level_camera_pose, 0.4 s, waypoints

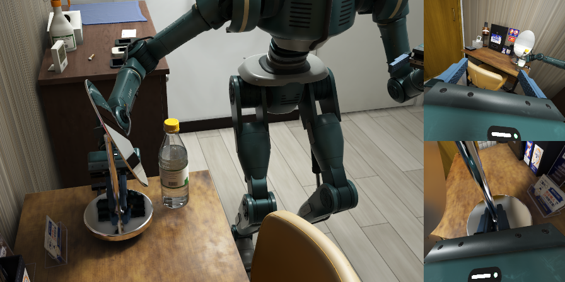R -196 608 685, 16 47 -87, -98 0 -19, 13. L 458 391 871, -74 7 -67, -67 5 74, 110. Camera 670, 0 55 84, 100 0 0
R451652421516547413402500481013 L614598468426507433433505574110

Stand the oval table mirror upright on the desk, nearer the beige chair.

R457651398518546413402499479000 L615598468426507433433505574110
